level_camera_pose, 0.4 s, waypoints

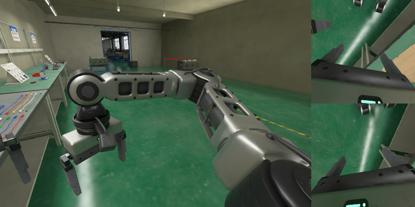R -130 276 256, 0 100 0, -63 0 -78, 110. L -278 216 142, 0 100 0, -63 0 -78, 110. Base. Head -51 22. Camera 473, 0 37 93, 100 0 0
R467569314500600500437500422110 L431554285500600500437500422110 B500500500 E500500

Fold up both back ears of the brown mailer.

R468569314 L431554286 B624500493
